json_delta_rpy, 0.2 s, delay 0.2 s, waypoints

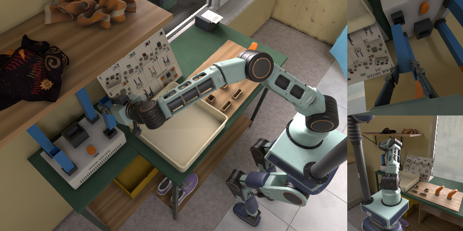R 655 491 291, 84 4 -54, -1 100 7, 35. Base. Camera 92 756 1095, 36 -41 -84, -75 -66 0

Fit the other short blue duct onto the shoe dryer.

{"arm": {"position": {"x": -1.5, "y": 26.3, "z": -9.3}, "rotation": {"roll": -3.6, "pitch": 0.1, "yaw": 0.5}, "grip": 0.17}, "base": {"forward": 0.1, "left": 0.0, "turn_left": 0.0}}
